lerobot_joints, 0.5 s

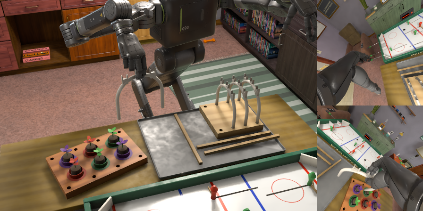R joints 89 87 -55 108 82 -84 26, 423 -459 341, 6 0 -100, 99 -10 6, 8, tips 15 35 124, 24 58 125, 6 58 125, -10 43 56, -22 42 51. L joints 100 10 -48 66 47 -106 38, 599 81 426, -1 0 -100, -100 0 1, 96, tips 15 12 123, 21 -106 124, 4 -106 125, -13 -107 122, -28 -104 102. Torso joints 287. Base. Camera 1406 -931 979, -71 40 -58, 50 87 -2
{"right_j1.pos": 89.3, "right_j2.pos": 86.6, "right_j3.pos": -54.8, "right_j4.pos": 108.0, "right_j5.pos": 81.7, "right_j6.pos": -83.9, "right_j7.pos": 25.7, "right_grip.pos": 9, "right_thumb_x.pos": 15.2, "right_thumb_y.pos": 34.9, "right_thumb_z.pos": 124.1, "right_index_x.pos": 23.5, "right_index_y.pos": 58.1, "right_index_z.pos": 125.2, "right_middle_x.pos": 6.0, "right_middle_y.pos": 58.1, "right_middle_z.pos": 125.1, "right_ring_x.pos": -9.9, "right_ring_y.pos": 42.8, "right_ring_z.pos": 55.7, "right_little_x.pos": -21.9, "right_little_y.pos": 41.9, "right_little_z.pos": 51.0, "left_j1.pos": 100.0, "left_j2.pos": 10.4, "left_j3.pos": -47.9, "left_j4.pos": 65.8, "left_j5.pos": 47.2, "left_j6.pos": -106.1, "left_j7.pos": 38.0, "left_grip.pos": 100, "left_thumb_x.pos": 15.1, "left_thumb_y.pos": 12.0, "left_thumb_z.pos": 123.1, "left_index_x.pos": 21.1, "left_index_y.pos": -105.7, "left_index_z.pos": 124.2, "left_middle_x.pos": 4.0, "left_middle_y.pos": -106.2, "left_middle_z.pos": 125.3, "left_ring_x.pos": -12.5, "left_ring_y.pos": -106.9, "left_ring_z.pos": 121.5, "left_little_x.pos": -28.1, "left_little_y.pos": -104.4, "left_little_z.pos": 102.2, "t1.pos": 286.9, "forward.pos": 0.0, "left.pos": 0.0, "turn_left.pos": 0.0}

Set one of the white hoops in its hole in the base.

{"right_j1.pos": 86.8, "right_j2.pos": 88.7, "right_j3.pos": -55.0, "right_j4.pos": 101.8, "right_j5.pos": 70.5, "right_j6.pos": -86.8, "right_j7.pos": 35.9, "right_grip.pos": 0, "right_thumb_x.pos": 16.1, "right_thumb_y.pos": 45.0, "right_thumb_z.pos": 120.6, "right_index_x.pos": 22.5, "right_index_y.pos": 53.3, "right_index_z.pos": 123.5, "right_middle_x.pos": 6.4, "right_middle_y.pos": 53.5, "right_middle_z.pos": 122.5, "right_ring_x.pos": -10.2, "right_ring_y.pos": 42.2, "right_ring_z.pos": 55.9, "right_little_x.pos": -21.4, "right_little_y.pos": 41.6, "right_little_z.pos": 51.0, "left_j1.pos": 100.0, "left_j2.pos": 10.4, "left_j3.pos": -47.9, "left_j4.pos": 65.8, "left_j5.pos": 47.2, "left_j6.pos": -106.1, "left_j7.pos": 38.0, "left_grip.pos": 100, "left_thumb_x.pos": 15.1, "left_thumb_y.pos": 12.0, "left_thumb_z.pos": 123.1, "left_index_x.pos": 21.1, "left_index_y.pos": -105.7, "left_index_z.pos": 124.2, "left_middle_x.pos": 4.0, "left_middle_y.pos": -106.2, "left_middle_z.pos": 125.3, "left_ring_x.pos": -12.5, "left_ring_y.pos": -106.9, "left_ring_z.pos": 121.5, "left_little_x.pos": -28.1, "left_little_y.pos": -104.4, "left_little_z.pos": 102.2, "t1.pos": 286.9, "forward.pos": 0.1, "left.pos": 0.0, "turn_left.pos": 0.0}
